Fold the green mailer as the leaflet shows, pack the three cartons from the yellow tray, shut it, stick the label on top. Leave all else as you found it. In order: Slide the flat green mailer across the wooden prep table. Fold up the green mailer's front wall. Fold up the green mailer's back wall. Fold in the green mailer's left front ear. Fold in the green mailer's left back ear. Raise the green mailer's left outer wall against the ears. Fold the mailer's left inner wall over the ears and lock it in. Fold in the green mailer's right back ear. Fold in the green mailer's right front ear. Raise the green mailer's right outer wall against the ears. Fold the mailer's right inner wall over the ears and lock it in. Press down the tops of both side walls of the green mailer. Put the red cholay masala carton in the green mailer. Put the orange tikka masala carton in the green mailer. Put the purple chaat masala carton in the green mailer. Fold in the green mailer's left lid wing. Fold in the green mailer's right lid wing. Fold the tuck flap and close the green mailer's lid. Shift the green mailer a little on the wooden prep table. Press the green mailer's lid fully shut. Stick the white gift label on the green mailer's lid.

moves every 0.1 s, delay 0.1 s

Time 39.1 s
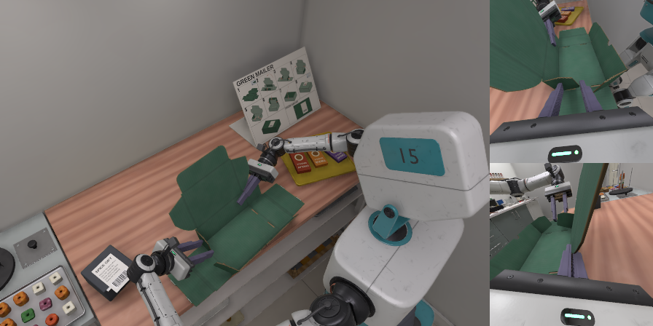C548 R491767446443532424433535565003e599723480 L466765399555562556572500430042e475724301

L509501511
L500500499
L493499488
L490499483
L491499485
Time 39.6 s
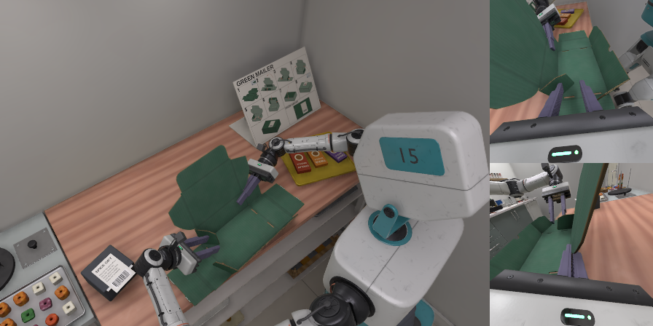C548 R491767446443532425433535566003e599723480 L471764402555562556572500430042e475724302

L495499493
hold
L500500500
hold
L498499498
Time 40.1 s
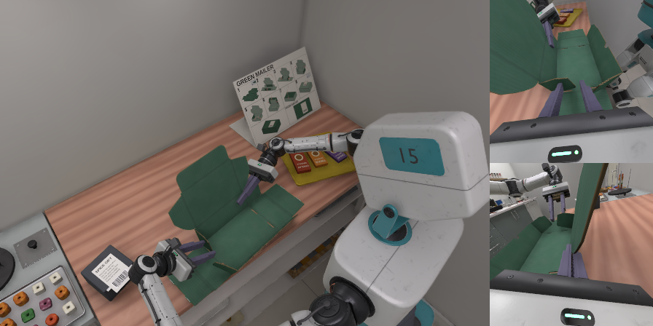C548 R491767446443532425433535566003e599723480 L468764399555561556572500430042e475724300

L492495491501500499500
L485491481503500497500
R500500500500500501500 L478487467504500496500
R500500500499500501500 L475486455505500495540e504491484
R501499501498500503500 L481491447504500496540
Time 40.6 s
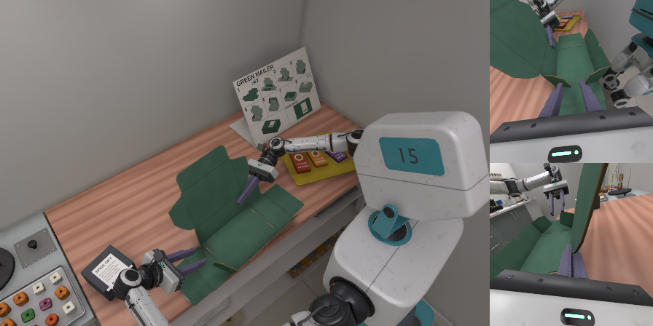C548 R491767446443532425433535566003e599723480 L460759387558556559572500430042e476723297

R501498501497500504500 L489498443502500498540
R501498502497500504500 L495502441500500500540
R501499502497500504500 L498507443499501500540
R501499502497500504500 L500517455499501500534
R501500502497500504500 L503526471
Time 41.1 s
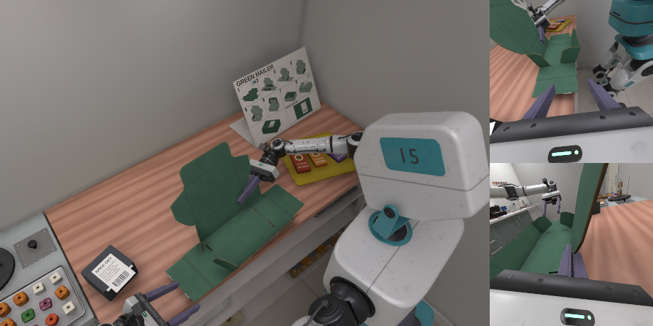C548 R491766447442526423431535564003e600726479 L456759358559553561572500430084e482717282

L508531486
R501502501498501503500 L513530500
R501503501499501503500 L521518514
L527506523500500500500
R500504501500500502500 L530501527
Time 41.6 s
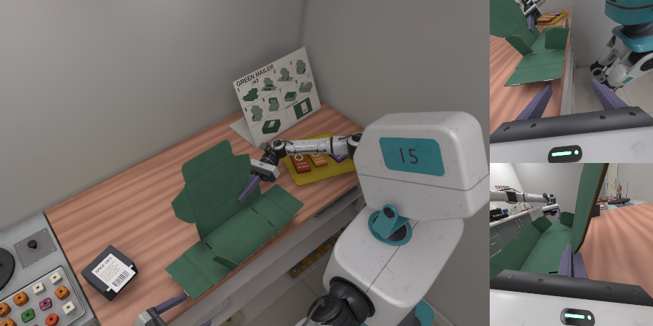C548 R491765447441522423431535563003e600727479 L462773353559553561571500430100e485716277

R500505500501500500500 L530500528
R499505499502500499500 L529498528499499501500
R499505499503500498500 L525496524498498503500
R498504499504500498500 L519492518496496507500
R498503499504501498500 L514489514495494510500
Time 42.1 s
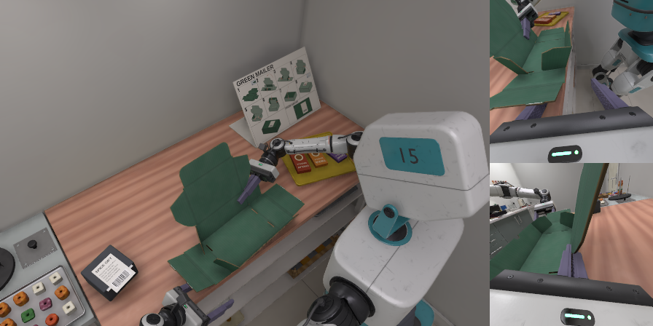C548 R491766447442527423432535564003e600726479 L479772369556557560573501432100e488713274

R498502499503501498500 L512488512494494511500
R498501499503501498500 L512489511494493511500
L511492511495492512500
R499501499502501500500 L510494511495491512500
R500500500504501502500 L509496510495491511500
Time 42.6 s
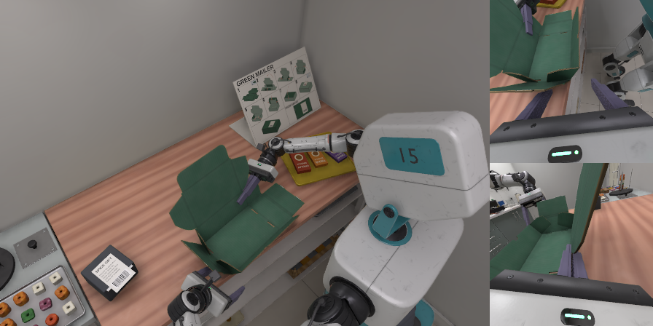C548 R491767446443531424432535565003e599724480 L485767375532574559581511443100e493705268

R500500499506501505500 L504497511496492510500
R501499498509501508500 L496497514498495507500
R503499497511501510500 L489498517498498503500
R503499497511501511500e517496507 L485500517498499502500
R503501497510501510500 L485500517498499503500
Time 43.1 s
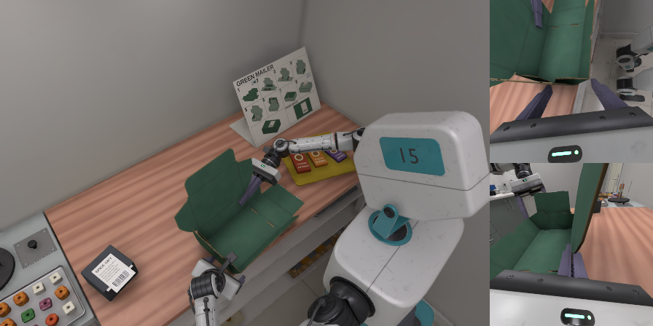C548 R492766445439534429429516569003e604723482 L483766383514581556585519451100e491707270

R502500497508500508500 L487498515498499503500
R502500497505500505500 L490495513499499503500
L495491509499499505500
R500501497501499500500 L500488505498499506500e494500509
R500501498 L504489505496499506500e492502511
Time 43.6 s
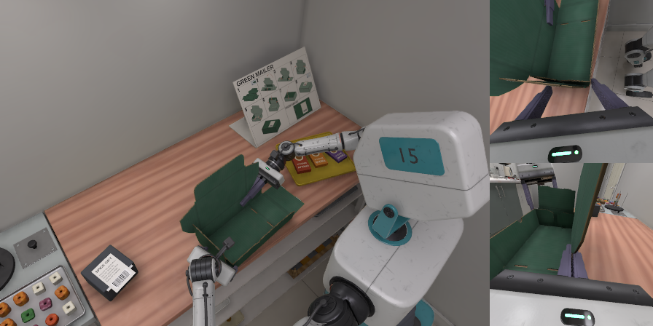C548 R493766445434533433429502571003e610723484 L478763389507584553585524452100e484714278

L505492506495498506500e490506516
L507497508494497507500e487507525
L508501509491497508500e484511533
L509503509489497508500e483512542
L510505509488497507500e484509548
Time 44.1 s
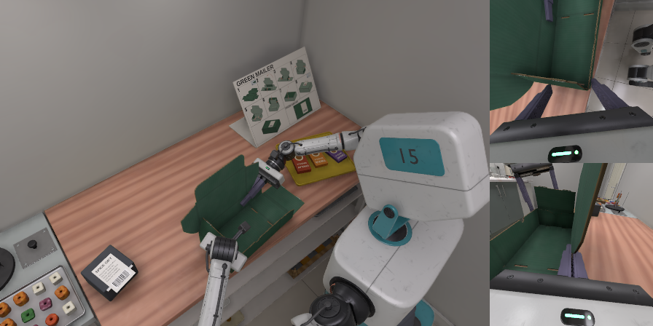C548 R493766445434534433429502570003e610723484 L480760392493590543584529454100e478718290

L511506509487497507500
L511506510487498506500
L509505508490499504500e497516546
L507505505493500502500e501523531
Le502514515
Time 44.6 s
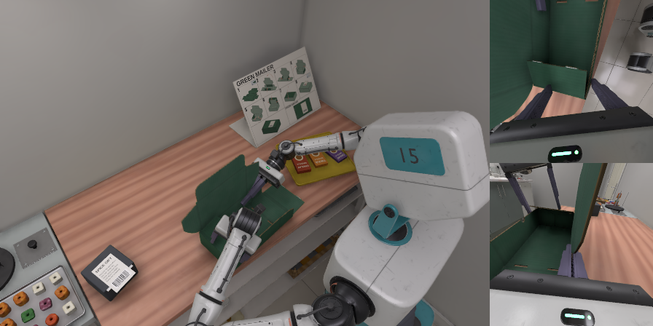C548 R494766445434534433429502570003e610723484 L484761396477595521584530454100e472723316

L502504500
L501504499499501499500
hold
L501503499499503499500
L500503495498509500500
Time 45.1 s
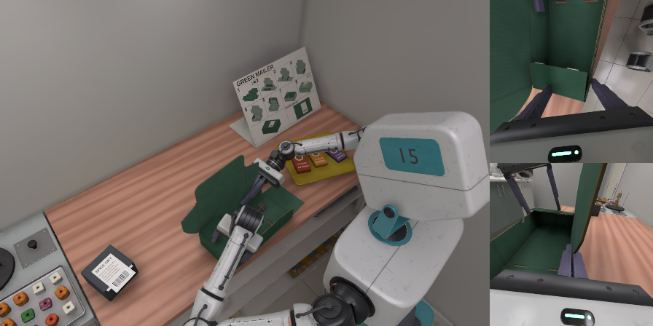C548 R493766445435534433429502570003e610723484 L485761396476595520583530454100e472726320

L500504491497515500500
L500504489497518500500
L499504489497519501480
L499504489497519501500
L499503490497520500500
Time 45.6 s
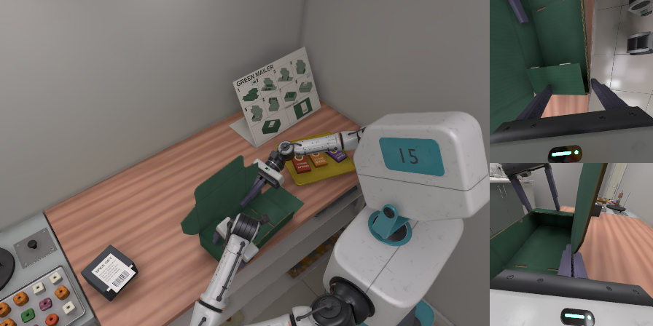C548 R493766444435534432428502570003e609723484 L484761393479595524566532431100e472725312

L497503493497520500500
L496503495498519500500
L495503496499519500500
L495502497499520499500
L495502497499520499500
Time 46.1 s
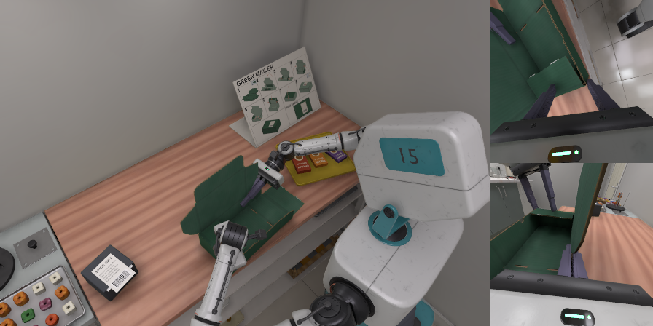C548 R493766444435534432429502570003e609723484 L482761390488595529536532412080e474723303

L496502498500519500472
L497502499500519500500
L498502501499519500500
L499503502499519499500
L499502503499519499500
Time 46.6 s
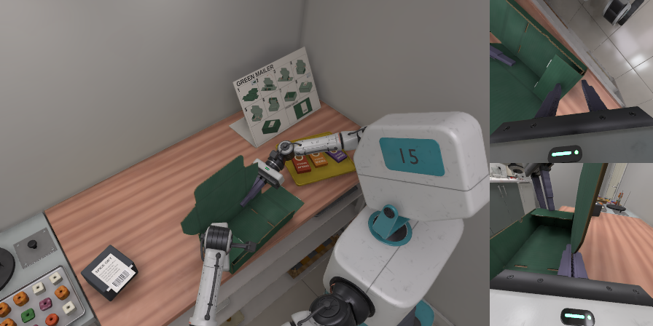C548 R493766444435534432428503570003e609723484 L480761391499595533502533406052e475722298

L499502503499519500500
L499502503500520500486
L500502503500520500500
L500502503500519500500
L501502503500519499500
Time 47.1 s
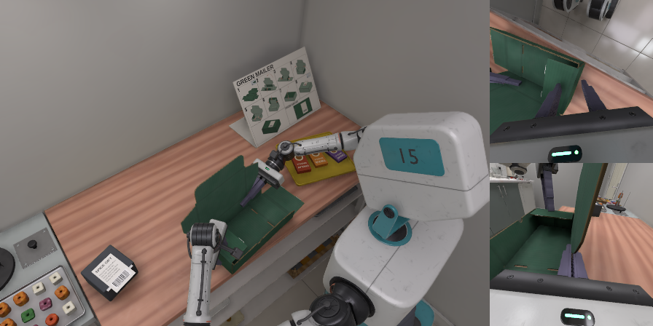C548 R493766444435534432428502570003e609723484 L479760393510594532469533411040e475723301

L502503502499519499500
L502502502499519499500
L501503503499519500500
L501505503498517502500
L502507503495513504500
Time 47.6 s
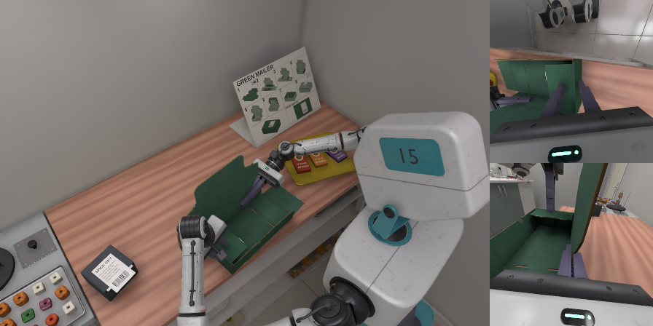C548 R493766444435534432428503570003e609723484 L479760395520594527442534425038e473724307

L502511504490507508500
L501515504487502511500e496495528
L499517502488500512500e497491524
L497519499488500512500e498491521
L496521497488500511500e498490519
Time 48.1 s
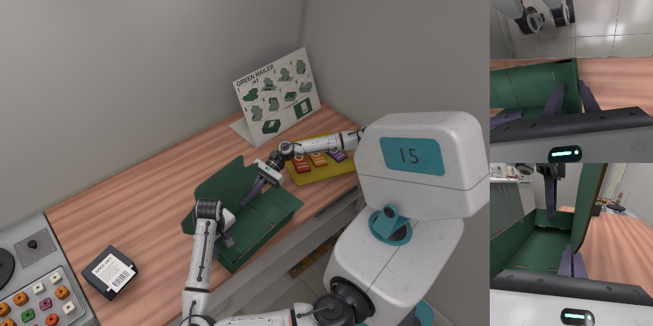C548 R493766444435534432428502570003e609723484 L479766397505600507430508429038e471722320

L495519497490500510500e499490517
L496513497492500507500e499491511
L497509497495500504500e500495509
L498505498498500502500e500498503
hold
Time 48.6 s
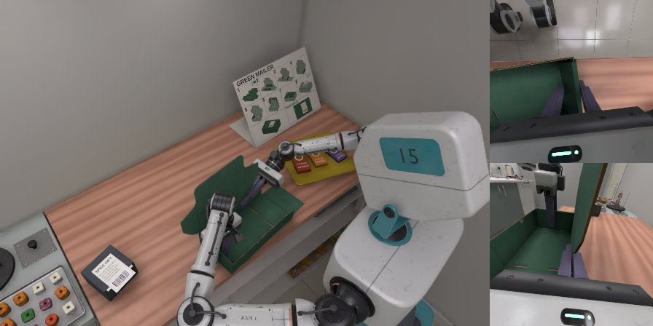C548 R493766444435534432428502570003e609723484 L477773396492599492431488429038e471718328

hold
hold
L499500499500500500462
L499499498e499493498
L498499497e499491498
L497499496e499492496
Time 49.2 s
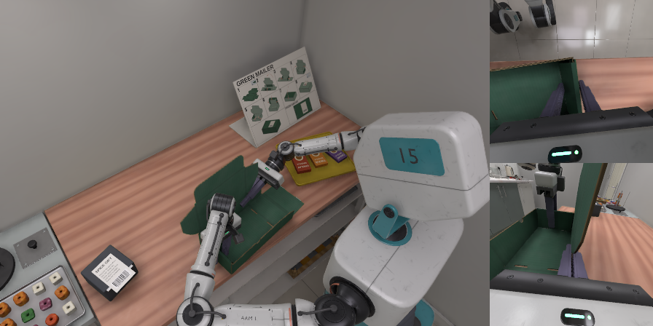C548 R493766444435534432429503570003e609723484 L477773396492599492431489429038e470716328

L496500495e499495496
L496502496e500499501
L497502497497500503500e500500503
L497502496
L497503495493500506500
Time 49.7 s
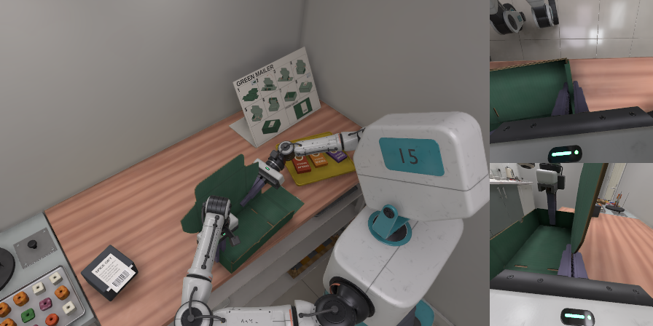C548 R493766444435533432429503570003e609724484 L476772395495600495430493429011e470714324

L496503496490500510500e501494522
L496505495488500512500e501489525
L496505495488500511500e501489524
Le501495518
L498503497495500504500
